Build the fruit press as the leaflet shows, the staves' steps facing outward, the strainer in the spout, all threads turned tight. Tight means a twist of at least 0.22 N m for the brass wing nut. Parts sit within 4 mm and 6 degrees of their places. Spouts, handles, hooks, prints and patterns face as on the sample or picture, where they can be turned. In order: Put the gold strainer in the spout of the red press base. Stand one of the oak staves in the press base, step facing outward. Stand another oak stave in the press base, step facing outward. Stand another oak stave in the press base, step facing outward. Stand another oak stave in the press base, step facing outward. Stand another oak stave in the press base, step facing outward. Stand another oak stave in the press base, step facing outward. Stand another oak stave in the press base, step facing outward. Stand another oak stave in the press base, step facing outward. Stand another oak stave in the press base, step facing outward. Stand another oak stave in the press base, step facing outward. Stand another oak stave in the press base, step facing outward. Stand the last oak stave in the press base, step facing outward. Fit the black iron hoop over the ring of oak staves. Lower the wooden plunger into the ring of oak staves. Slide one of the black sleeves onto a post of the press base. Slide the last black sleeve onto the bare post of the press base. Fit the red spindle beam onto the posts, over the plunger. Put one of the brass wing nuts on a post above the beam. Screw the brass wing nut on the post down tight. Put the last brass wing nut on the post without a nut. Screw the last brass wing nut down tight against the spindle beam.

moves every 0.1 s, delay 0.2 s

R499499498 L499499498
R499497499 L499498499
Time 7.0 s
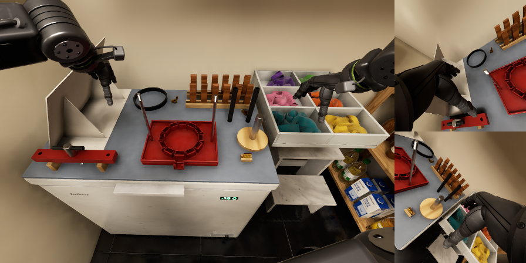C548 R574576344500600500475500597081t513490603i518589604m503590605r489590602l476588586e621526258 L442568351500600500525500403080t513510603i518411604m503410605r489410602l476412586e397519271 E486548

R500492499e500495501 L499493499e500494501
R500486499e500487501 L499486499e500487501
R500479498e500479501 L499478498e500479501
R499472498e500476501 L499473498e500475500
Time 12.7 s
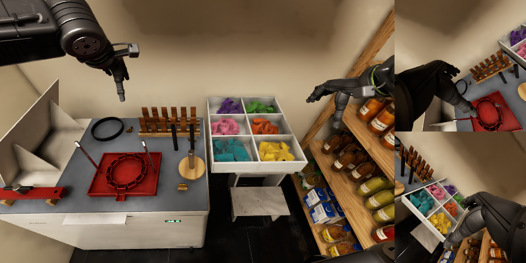C548 R585576336500600500485500599081t513490603i518589604m503590605r489590602l476588586e623526246 L454568356500600500515500401080t513510603i518411604m503410605r489410602l476412586e401519281 E491548

hold
hold
hold
hold
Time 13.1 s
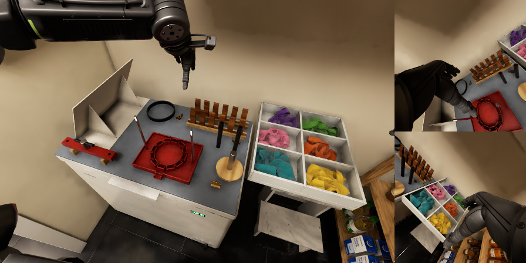C549 R613576304500600500516500599081t513490603i518589604m503590605r489590602l476588586e622525207 L495568364500600500484500401080t513510603i518411604m503410605r489410602l476412586e422518309 E509549

hold
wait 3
Li501500500r500507501l500501501
Lm501500500r500532497l501517506
Li502500500m502500500r501553476l505544499
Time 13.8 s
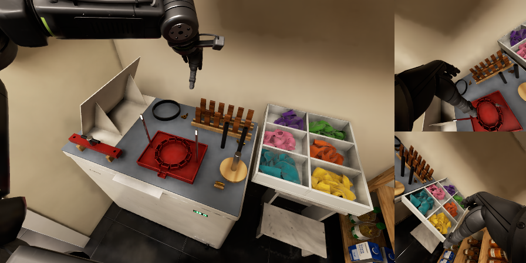C549 R614576302500600500518500598081t513490603i518589604m503590605r489590602l476588586e621525205 L498568364500600500482500402080t513510603i518411604m503410605r489410602l476412586e423518311 E511549

Lr502545460l506552476
Lr501521460l504533460
hold
Ll500499485
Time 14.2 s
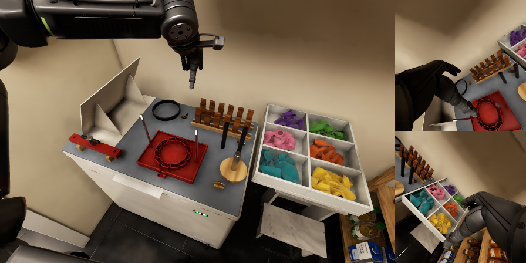C549 R614576302500600500518500598081t513490603i518589604m503590605r489590602l476588586e621525205 L498568364500600500482500402080t513510603i520411604m505410605r491466571l482465574e423518311 E511549

Lr500499497
L499502498t500495501i500508501m500506500r500500498
L501508496t500489501i500514501m500511500
L503517493500501500500t500489501i500513500m500512500
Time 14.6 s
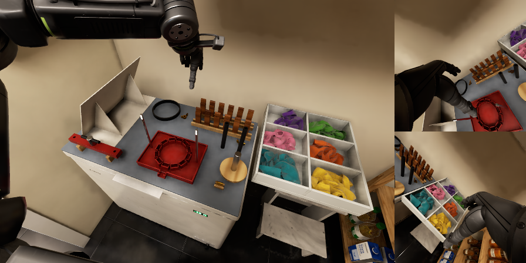C549 R614576302500600500518500598081t513490603i518589604m503590605r489590602l476588586e621525205 L498568364500600500482500402080t513510603i520412604m505411605r491466556l482467551e423518311 E511549

L506526489500502500500t500488500i500511500m500512500
L508534486t500488500i500512500m500512500
L510541483500502500500t500488500i500512500m500512500
L511546482500503500500t500488500i500512500m500512500e509515509
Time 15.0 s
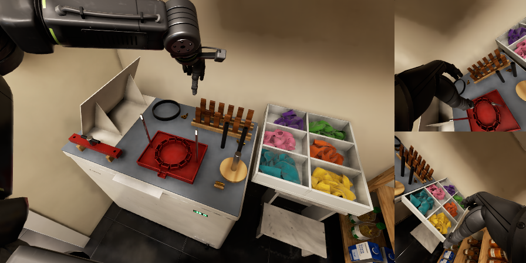C549 R614576302500600500518500598081t513490603i518589604m503590605r489590602l476588586e621525205 L500575362500600500481500402056t513496605i520429605m505426605r491466555l482467550e424520312 E511549

L512549480500503500500t500489500i500510500m500512500e512517510
L513550480500503499500t500490500i500505500m500505500e514520511
L513550480500503499500t500497500i500503500m500505500e516524512
L513551480500503499500t500496500m500504500e515524511
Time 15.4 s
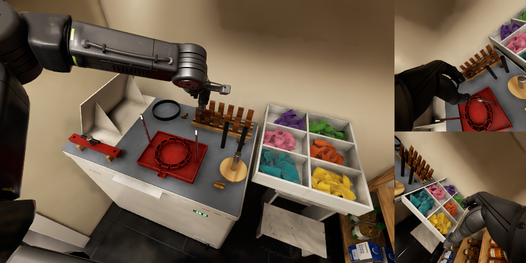C549 R614576302500600500518500598081t513490603i518589604m503590605r489590602l476588586e621525205 L504591356499600500478500402027t513482605i520443605m505441605r491466555l482467550e427526315 E511549

L513551479500503500500t500496499i500503499m500503499
L512551479500503500500t501486496i499507498m500506497r500500498l501500498
L513551480500503500500t500498500i500501500m500501500r501500500l501500500
L513551480500503499500t500493498i500503499m500504499r500500499l500500499e520533507
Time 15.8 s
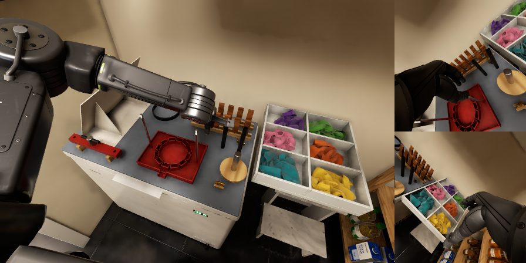C549 R614576302500600500518500598081t513490603i518589604m503590605r489590602l476588586e621525205 L509610349500600500474500403017t513476604i520446605m505445605r491466555l482467550e432534319 E511549

Re501501501 L513551480500503499500t499506502i501496501m500498502r500500501l500500501e521534506
Re501500501 L513550480500503499500m500498501e522535504
L512550480500503500500i500497501m500497501e521536502
L512551480501503500500e521537500
